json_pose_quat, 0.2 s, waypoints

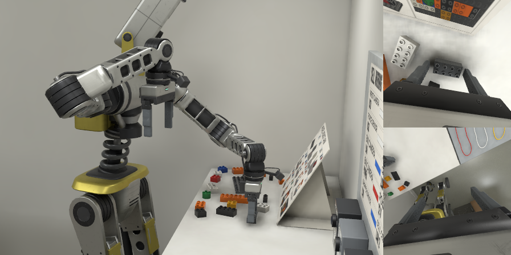R 270 -240 370, 0 0 -100, 0 -100 0, 110. L 428 131 22, -1 1 -100, 22 -98 -1, 82. Base. Camera 934 -1533 687, -39 89 -21, 91 40 1
{"right": {"position": [0.270, -0.240, 0.370], "rotation": [0.000, -1.000, 0.000, 0.000], "gripper": 0.110}, "left": {"position": [0.428, 0.131, 0.022], "rotation": [0.004, -0.994, -0.109, 0.003], "gripper": 0.082}, "base": [0.000, 0.000, 0.000]}

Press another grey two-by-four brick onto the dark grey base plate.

{"left": {"position": [0.428, 0.131, 0.019], "rotation": [0.004, -0.994, -0.109, 0.002]}}
